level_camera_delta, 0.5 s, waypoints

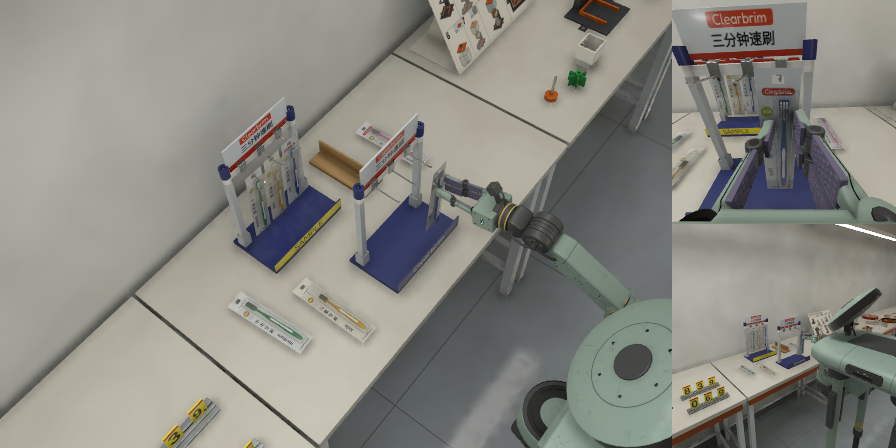R 173 1389 1025, -77 16 62, 63 5 77, 24. Base. Camera 1611, -5 83 56, 100 6 0

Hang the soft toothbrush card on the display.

R486503513499500499497 B500500500
